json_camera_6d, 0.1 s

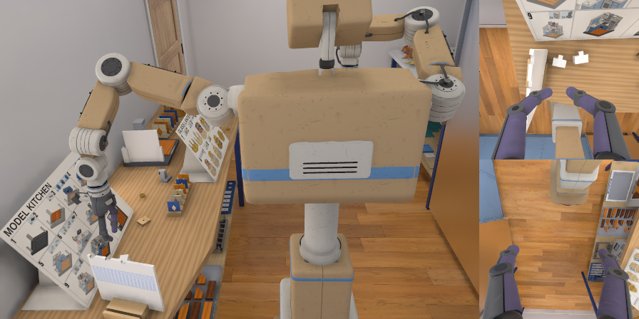R 383 -166 1393, 7 87 48, -99 2 10, 126, tips 0 -74 146, 0 74 147. L -380 219 1156, 7 87 48, 4 -49 87, 22, tips 0 19 146, 0 -19 146. Base. Camera 959, -7 -87 -49
{"right": {"position": [0.383, -0.166, 1.393], "rotation": [-0.080, 0.489, -0.868, -0.994, 0.023, 0.105], "gripper": 0.126, "thumb": [0.000, -0.074, 0.146], "index": [0.000, 0.074, 0.147]}, "left": {"position": [-0.380, 0.219, 1.156], "rotation": [-0.997, 0.044, 0.065, 0.036, -0.485, 0.874], "gripper": 0.022, "thumb": [0.000, 0.019, 0.146], "index": [0.000, -0.019, 0.146]}, "base": [0.000, 0.000, 0.000]}

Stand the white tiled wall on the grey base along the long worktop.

{"right": {"position": [0.383, -0.166, 1.393], "rotation": [-0.080, 0.488, -0.869, -0.994, 0.023, 0.105], "gripper": 0.126, "thumb": [0.000, -0.074, 0.146], "index": [0.000, 0.074, 0.147]}, "left": {"position": [-0.358, 0.245, 1.117], "rotation": [-0.976, -0.042, 0.213, 0.207, -0.488, 0.848], "gripper": 0.022, "thumb": [0.000, 0.020, 0.146], "index": [0.000, -0.019, 0.146]}, "base": [0.000, 0.000, 0.000]}
